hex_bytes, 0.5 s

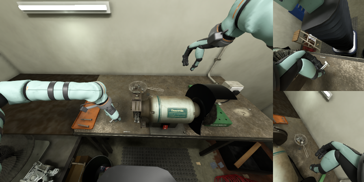R 216 179 347, 0 100 0, -26 0 96, 28, tips 13 19 105, 18 59 105, 3 60 106. L -124 449 265, -13 94 31, -80 -28 52, 5, tips 13 -30 104, 18 -48 105, 4 -48 103. Base. Head 2 40. Camera 552, 0 68 73, 100 0 0

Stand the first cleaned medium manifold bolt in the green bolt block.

8048017FF800800800A738008008008008008008008008007EB90D84E9989C5448FFF800800800800800800800800800800800800800800
